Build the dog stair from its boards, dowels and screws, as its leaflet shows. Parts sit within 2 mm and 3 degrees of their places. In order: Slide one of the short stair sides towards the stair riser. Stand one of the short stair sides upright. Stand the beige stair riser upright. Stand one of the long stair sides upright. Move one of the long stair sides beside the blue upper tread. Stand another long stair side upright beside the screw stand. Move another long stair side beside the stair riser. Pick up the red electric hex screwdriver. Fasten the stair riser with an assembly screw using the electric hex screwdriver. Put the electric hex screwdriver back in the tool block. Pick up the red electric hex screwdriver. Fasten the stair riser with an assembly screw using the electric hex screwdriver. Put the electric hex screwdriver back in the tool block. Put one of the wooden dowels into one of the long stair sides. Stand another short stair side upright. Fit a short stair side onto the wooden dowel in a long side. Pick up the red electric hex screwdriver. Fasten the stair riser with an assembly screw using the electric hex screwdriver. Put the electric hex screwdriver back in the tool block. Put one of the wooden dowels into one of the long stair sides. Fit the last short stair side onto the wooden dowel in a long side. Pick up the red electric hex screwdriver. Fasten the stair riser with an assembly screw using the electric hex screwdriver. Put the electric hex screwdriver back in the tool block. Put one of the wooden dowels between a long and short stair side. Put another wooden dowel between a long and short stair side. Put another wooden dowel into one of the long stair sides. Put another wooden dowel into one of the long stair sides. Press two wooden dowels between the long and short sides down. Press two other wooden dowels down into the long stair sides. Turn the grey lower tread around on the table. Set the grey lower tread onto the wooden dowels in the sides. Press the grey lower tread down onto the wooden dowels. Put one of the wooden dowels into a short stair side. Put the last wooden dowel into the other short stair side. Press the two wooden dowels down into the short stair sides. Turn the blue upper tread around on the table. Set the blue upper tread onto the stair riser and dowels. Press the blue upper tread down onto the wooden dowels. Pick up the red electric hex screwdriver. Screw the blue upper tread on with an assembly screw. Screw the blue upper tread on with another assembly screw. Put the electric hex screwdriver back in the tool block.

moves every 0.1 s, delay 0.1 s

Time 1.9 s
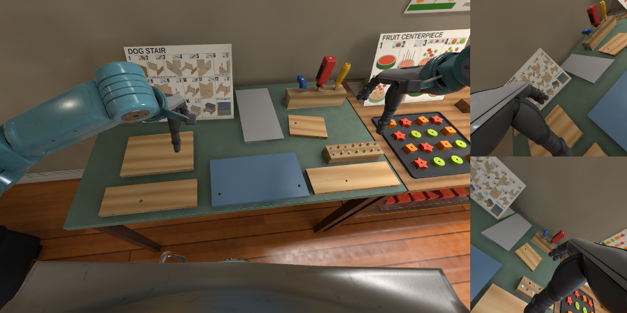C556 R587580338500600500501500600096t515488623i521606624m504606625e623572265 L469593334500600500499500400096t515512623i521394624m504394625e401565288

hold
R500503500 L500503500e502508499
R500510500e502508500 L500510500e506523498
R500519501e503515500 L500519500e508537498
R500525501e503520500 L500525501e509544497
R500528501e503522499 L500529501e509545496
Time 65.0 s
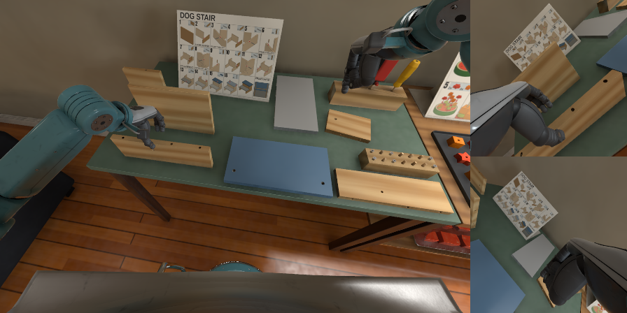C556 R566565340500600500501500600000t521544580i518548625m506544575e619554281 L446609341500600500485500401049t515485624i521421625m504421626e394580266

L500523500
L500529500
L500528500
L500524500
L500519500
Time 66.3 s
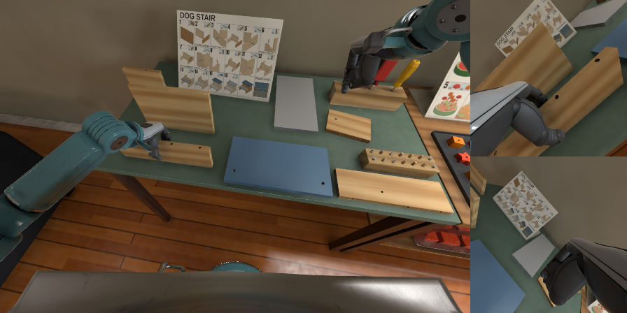C556 R566565340500600500501500600000t521544580i518548625m506544575e619554281 L446624341500600500485500401048t516484624i521422626m504422626e396585261

Lt500496500i500505500m500506500
Lt499496500i500506500m500506500
Lt499496500i500506500m500506500
Lt500496500i500506500m500506500
Lt500495500i500506500m500506500
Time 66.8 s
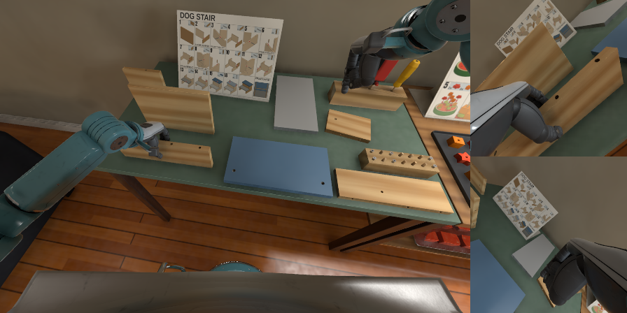C556 R566565340500600500501500600000t521544580i518548625m506544575e619554281 L446624341500600500485500401031t515478625i521431626m504432626e396585261

Lt500495500i500506500m500506500
Lt500495500i500506500m500506500
Lt500495500i500506500m500506500
Lt500495500i500506500m500500499
Lt500500499i500506500
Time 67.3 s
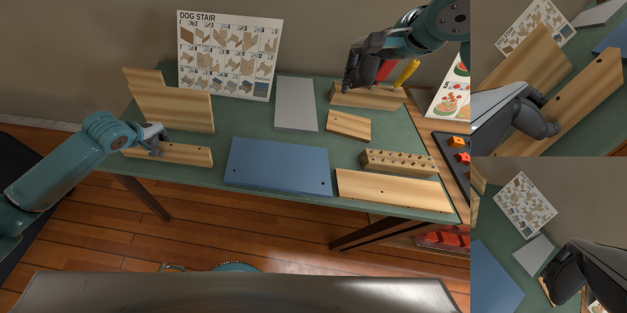C556 R566565340500600499501500600000t521544580i518548625m506544575e619554281 L446624341500600500485500401016t515471625i521440626m504440626e396585261

Lt500495499i500503499m500504499
Lt501488497i499507497m500507499
Lt502481495i499510496m500508498
Lt502481494i499511495
hold
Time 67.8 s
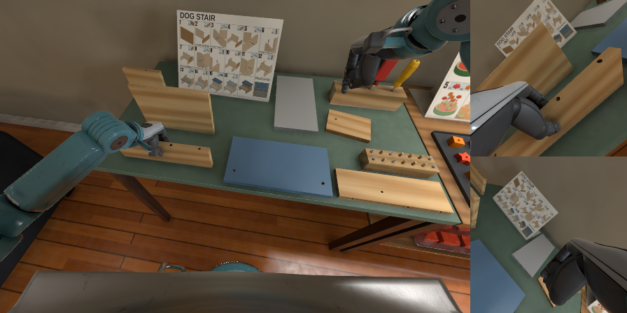C556 R566565340500600499501501600000t521544580i518548625m506544575e619554281 L446624341500600500485500401013t515470624i521442625m504442626e396585261

Lm501507497
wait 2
L500494500
L500488500
L500481501501500500500
L500477500
L500478500
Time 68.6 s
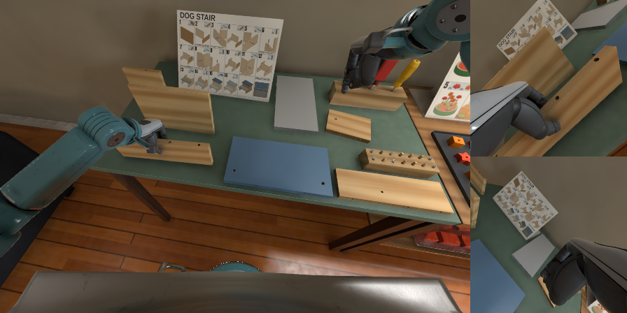C556 R566565340500600499501501600000t521544580i518548625m506544575e619554281 L446620341500600500485500401012t516469624i521442625m504442626e395584262

L500481500
L501489500
L500495500
hold
hold
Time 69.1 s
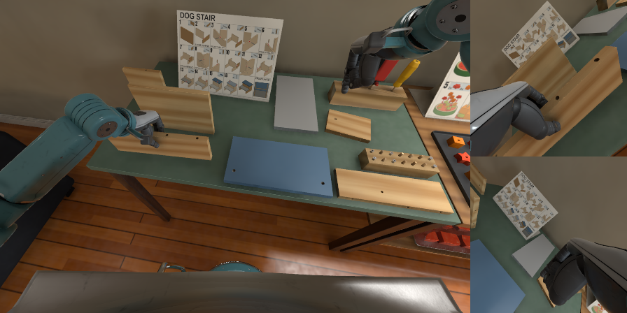C556 R566565340500600499501500600000t521544580i518548625m506544575e619554281 L446613341500600500485500401012t516469624i521442625m504442626e395582264

hold
L500486500500504500500t500483494i500510496m500508496
L500471500500508500500
L500458500500512500500
L500453500500514500500
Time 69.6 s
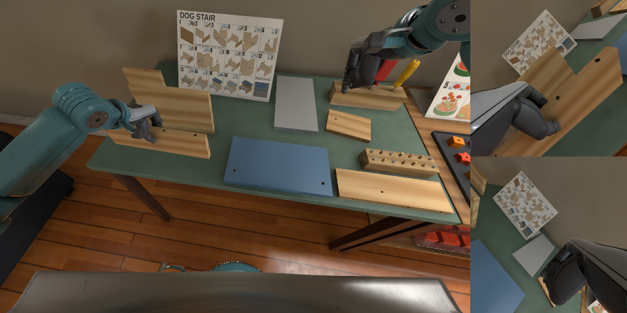C556 R566565340500600499501501600000t521544580i518548625m506544575e619554281 L446605341500600500478500403012t515470624i521442625m504442626e393580265

L500450500500514500500
L500451500500514500500
L502451500500515500500
L505453501499516500500
L510459503499516500500
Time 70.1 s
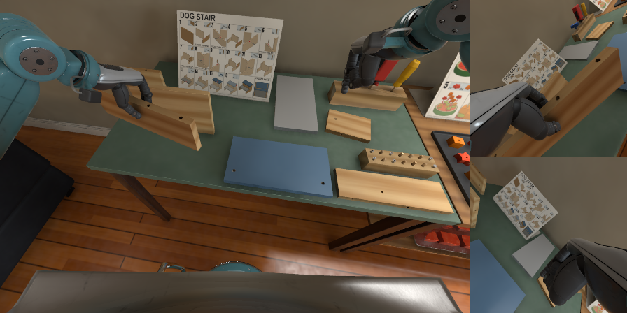C556 R566565340500600499501500600000t521544580i518548625m506544575e619554281 L446580341500600501453501412012t515470624i521442625m504442626e391569273

L515467504500516500500
L521476506500517500500
L524482507500517500500
L528488508500517500500
L531493508500516500500
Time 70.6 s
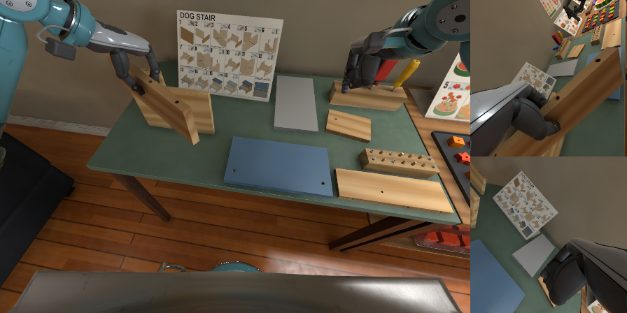C556 R566565340500600499501501600000t521544580i518548625m506544575e619554281 L456566344500600500429500430012t515470624i521442625m504442626e398562286

L533497508500516500500
L534498509501517500500
L534499509501517499500
L535499509500517499500
L534501509500516500500
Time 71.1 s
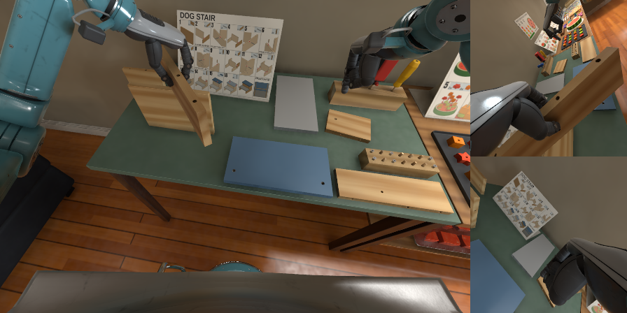C556 R566565340500600499501501600000t521544580i518548625m506544575e619554281 L475565349500600500409500458012t515470624i521442625m504442626e414558298

L533504509500516500500
L530510508500517500500
L528516507501517500500
L523526506501516500500
L518535505500515500500
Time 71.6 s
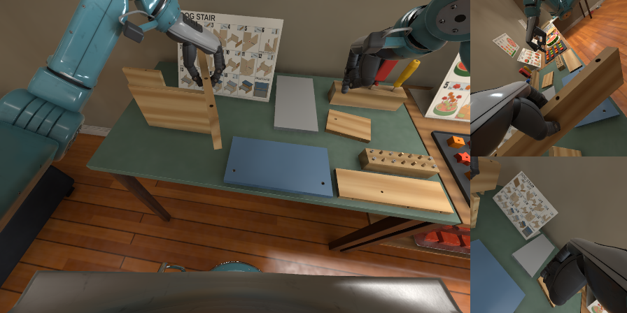C556 R566565340500600499501501600000t521544580i518548625m506544575e619554281 L489571353500600500401500484012t515470624i521442625m504442626e426556303

L510543503500513500500t500483495i499509497m501509495
L504547501501511500500
L501548500501510500500
L500548500500509500500
L500548500500509500500
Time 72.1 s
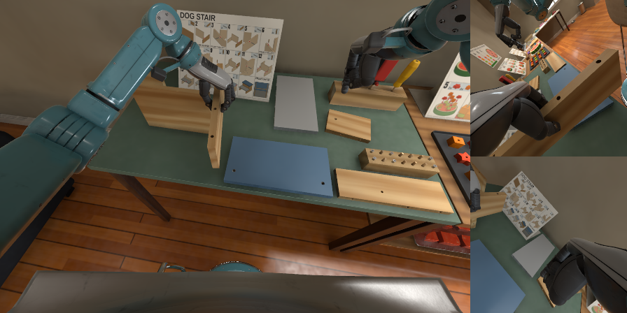C556 R566565340500600500501500600000t521544580i518548625m506544575e619554281 L493594355500600500400500506012t515470624i521442625m505443625e433564302

L500547500500508500500
L500543500500507500500
L500538500500505500500
L500529500
L500521500
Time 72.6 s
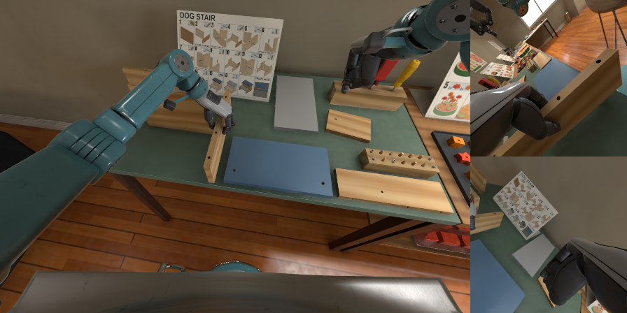C556 R566565340500600499501501600000t521544580i518548625m506544575e619554281 L493619355500600500402501518012t515470624i521442625m505443625e439571299

L500511500
L500503500
hold
hold
hold
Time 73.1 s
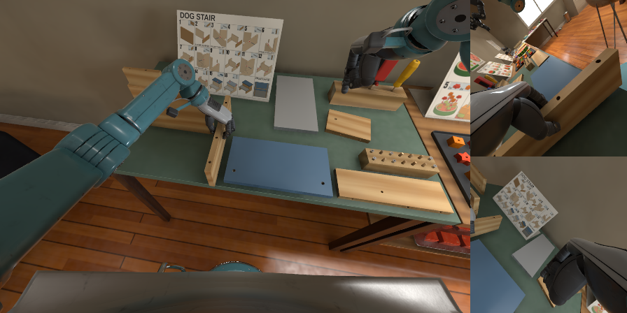C556 R566565340500600500501500600000t521544580i518548625m506544575e619554281 L493622355500600500402500518012t515470624i521442625m505443625e440572299

L500502499500501500500
L501504498
L501505499
L501504500
L500502500
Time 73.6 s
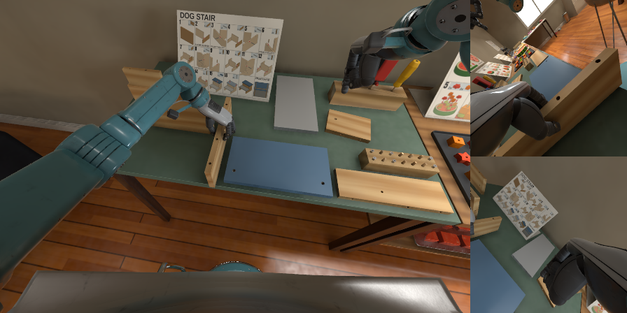C556 R566565340500600499501501600000t521544580i518548625m506544575e619554281 L493624354500600500402500519012t515470624i521442625m505443625e440572299

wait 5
L499500500
hold
hold
hold
Lt500491498i500504499m500504498
Lt499500500i500501500m500501500
L500501499t500501500i500499500m500499500
Lt500501500i500498500m500498500
L500501500t500501500i500497500m500498500
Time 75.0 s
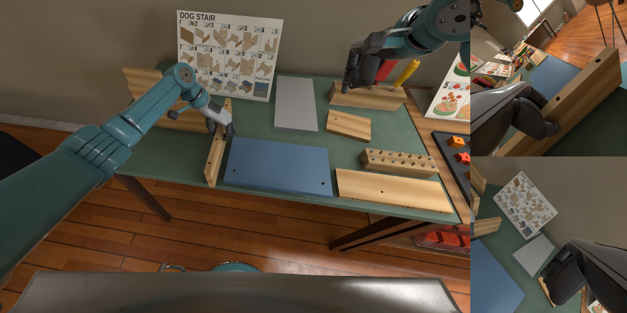C556 R566565340500600500501500600000t521544580i518548625m506544575e619554281 L493624354501600500402501519016t515472625i521441625m505442625e440572298

Lt500502500i500497500m500497500
Lt500507500i500490500m500488500
Lt500512500i500485500m500484500
Lt500509500
Lt500504500
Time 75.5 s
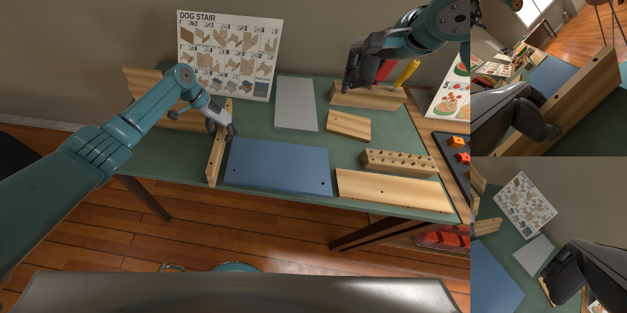C556 R566565340500600499501501600000t521544580i518548625m506544575e619554281 L493624354500600500402500519033t515478625i521431625m505430625e441572298

hold
hold
hold
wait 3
L499493493
L497485486
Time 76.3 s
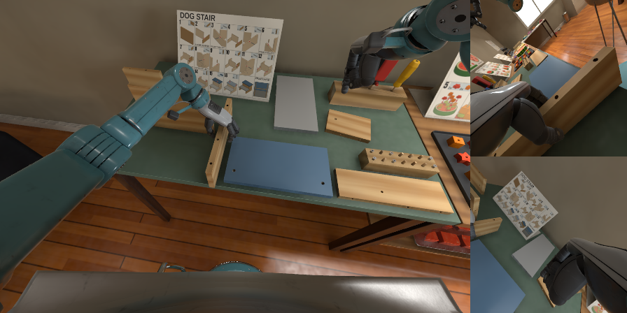C556 R566565340500600499501501600000t521544580i518548625m506544575e619554281 L493624354500600500402500519044t515483625i521424625m505424625e441572298

L495475479e472507492
L496468476500500500500
L497459477
L498451483500500500500
L498446491
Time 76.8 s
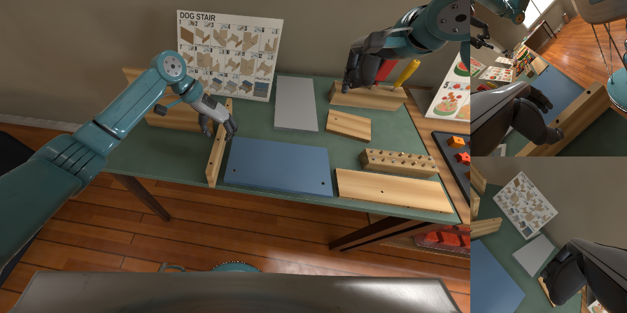C556 R566565340500600499501501600000t521544580i518548625m506544575e619554281 L491605343500600501402500518044t515483625i521424625m505424625e427573295

L499445497
L500450500
L501456500
L501465500
L500473500
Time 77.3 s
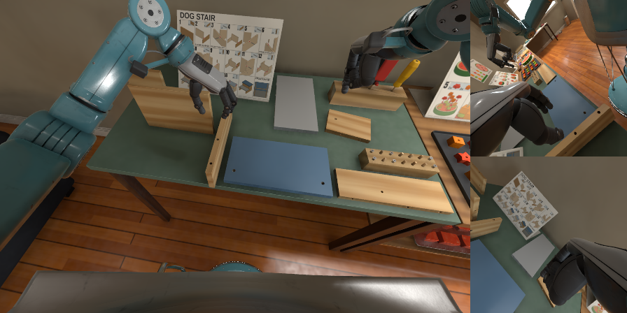C556 R566565340500600499501501600000t521544580i518548625m506544575e619554281 L491582342500600501402500518044t515483625i521424625m505424625e427565300

L500485500
L500494500
hold
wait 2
B499499500
B498493499
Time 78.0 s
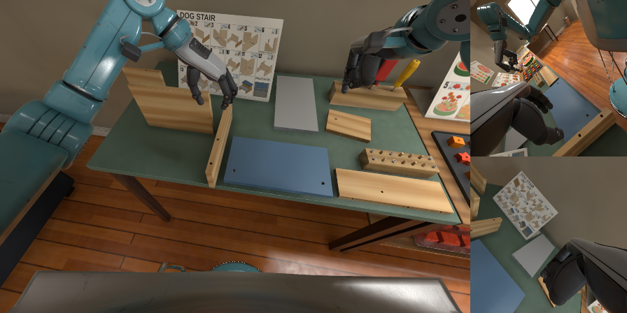C556 R566565340500600500501500600000t521544580i518548625m506544575e619554281 L491576342500600500402500519044t515483625i521424625m505424625e428561302

B495484497
L502500500 B493476495
B490468494
B488460493
R501500500 B485454492
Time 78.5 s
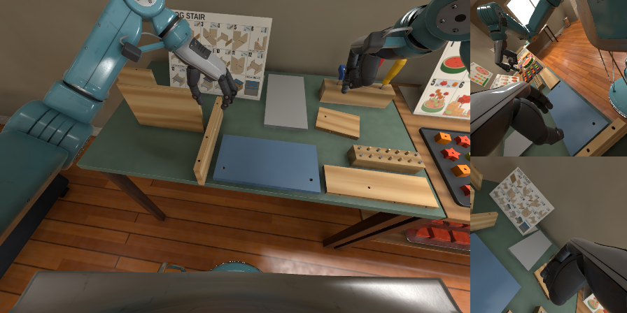C556 R566565340500600499501501600000t521544580i518548625m506544575e619554281 L491576342500600500402500519044t515483625i521424625m505424625e428561302

B484449491
B482444490
B481439489
B480436489
B480435488
